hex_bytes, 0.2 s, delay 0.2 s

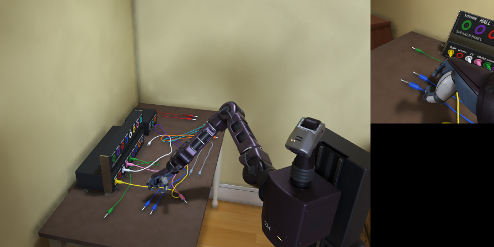R -111 995 1190, -13 90 -42, -96 0 29, 14, tips 15 21 91, 14 58 91, 5 37 62, -8 34 56, -18 33 49. Base. Camera 1054, 1 48 88, 100 -1 0

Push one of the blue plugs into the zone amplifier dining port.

8377F3867800800800D1F800800800800800800800800800800800800800800800800800800
